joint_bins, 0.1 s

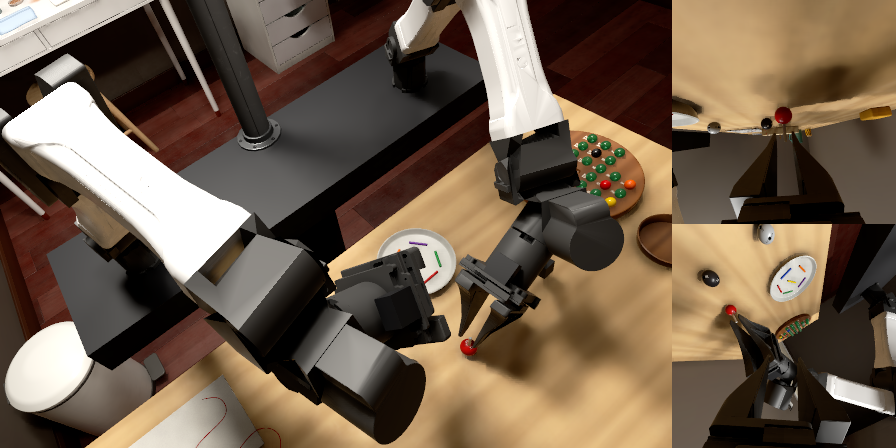R joints 15 32 77 56 34 -31, 436 -66 972, -7 84 -54, -79 29 54, 36. L joints 23 42 91 9 42 -44, 497 1 843, 8 -85 -53, 100 10 0, 20. Camera 629 -208 1429, -55 26 -79, 60 78 -17

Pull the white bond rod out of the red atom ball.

128 128 128 128 128 128 122 128 128 128 128 128 128 37
